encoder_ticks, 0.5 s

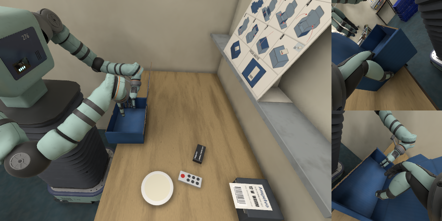R joints 49 33 -38 101 102 -97 1, 441 -51 943, 0 -6 -100, 6 100 -6, 48, tips 12 9 104, 18 70 105, 3 70 105. L joints 26 24 -20 90 97 -97 -32, 436 116 820, 0 -9 -100, -3 100 -9, 3, tips 14 -32 105, 20 -48 105, 4 -48 105. Torso joints 287. Base. Camera 618 -539 1405, 1 73 -68, 100 2 3
2605,2420,1620,3198,3209,941,2056,48,12,9,104,18,70,105,3,70,105,2349,2325,1822,3075,3148,948,1685,3,14,-32,105,20,-48,105,4,-48,105,287,0,0,2048

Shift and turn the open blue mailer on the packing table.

2546,2466,1665,3230,3155,1009,2153,47,12,10,104,18,69,105,3,69,105,2357,2354,1838,3105,3155,951,1744,0,17,-60,90,17,-31,97,4,-39,100,287,0,0,2048
